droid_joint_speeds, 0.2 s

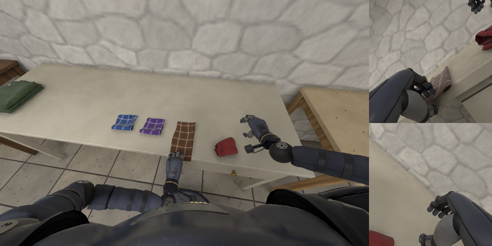R joints -12 85 -35 129 -32 -44 109, 439 -344 918, 47 0 -88, 88 1 47, 49, tips 15 15 125, 21 79 126, 4 79 126, -13 79 121, -28 82 110. L joints 24 25 -106 104 -65 -84 106, 349 -4 800, 68 -16 -71, -69 17 -70, 19, tips 16 -31 124, 21 -64 126, 4 -65 125, -12 -62 122, -28 -63 109. Torso joints 753. Base. Head -5 55. Camera 122 -6 1454, 57 -5 -82, -9 -100 0

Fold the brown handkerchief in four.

[0.00, 0.00, 0.00, 0.00, 0.00, 0.00, -0.01, 0.49, 0.000, 0.000, 0.000, 0.000, 0.000, 0.000, 0.000, 0.000, 0.000, 0.000, 0.000, 0.000, 0.000, 0.000, 0.000, 0.00, 0.02, 0.02, 0.07, 0.02, 0.00, -0.07, 0.87, 0.000, -0.020, -0.008, 0.000, 0.007, -0.002, 0.000, -0.005, -0.002, 0.000, 0.011, 0.000, 0.000, 0.011, 0.000, 0.000, 0.000, 0.000, 0.00, 0.00, 0.00]
